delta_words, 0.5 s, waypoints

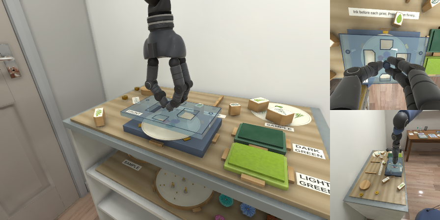R 3 173 420, 6 100 -3, 83 -7 -55, 5, tips 0 -15 176, 15 14 178, -15 11 178. Camera 276, -2 43 90, 100 5 0

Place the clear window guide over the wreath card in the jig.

R down 9 close 5t500518492i500483493m500489495
